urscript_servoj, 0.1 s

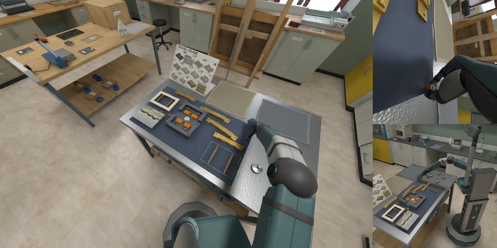R joints -59 66 65 3 -44, 462 650 30, 50 3 -87, -4 100 1, 6, tips 15 30 124, 16 59 126, 7 43 71. Torso joints 690. Base. Head 84 56. Camera -53 244 770, 6 56 -83, 99 -10 0
servoj([-1.0328, 1.1454, 1.1348, 0.0487, -0.7605])
rq_move(240)
set_thumb([0.015, 0.030, 0.124])
set_index([0.016, 0.059, 0.126])
set_middle([0.007, 0.043, 0.071])
set_torso([0.690])
set_base([0.000, 0.000, 0.0000])
set_head([1.4658, 0.9784])

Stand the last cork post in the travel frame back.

rq_move(255)
set_thumb([0.016, 0.039, 0.122])
set_index([0.017, 0.051, 0.124])
set_middle([0.007, 0.043, 0.068])
set_base([0.000, 0.000, 0.0006])
